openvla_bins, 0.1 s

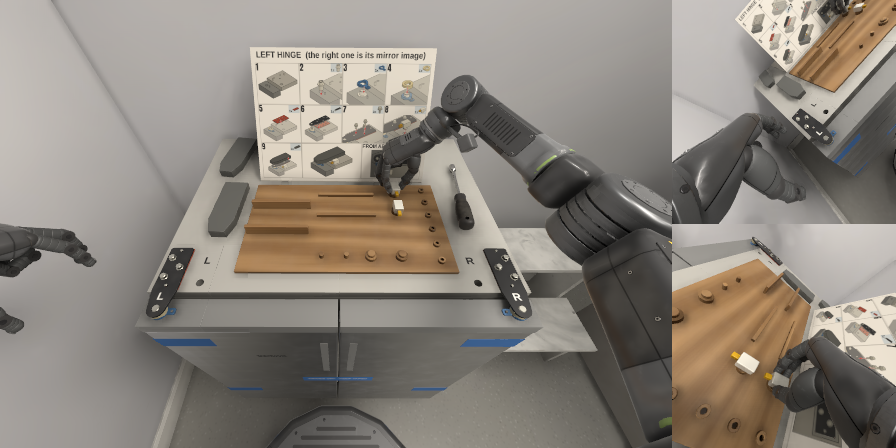R 140 -93 647, 0 65 76, -100 0 1, 13, tips 15 31 124, 26 59 126, 7 61 125, -10 43 56, -22 41 51. L -389 87 368, 0 65 76, -28 73 -63, 87, tips 16 4 124, 24 -97 125, 6 -98 125, -10 -40 66, -21 -39 59. Base. Head 0 43. Camera 468, 0 -65 -76

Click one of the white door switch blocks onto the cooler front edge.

128 124 124 128 128 128 2 128 128 128 128 128 128 128 128 128 128 128 128 128 128 128 139 125 132 128 132 133 176 127 125 128 128 132 129 128 132 128 128 128 128 128 128 128 128 128 128 128 128
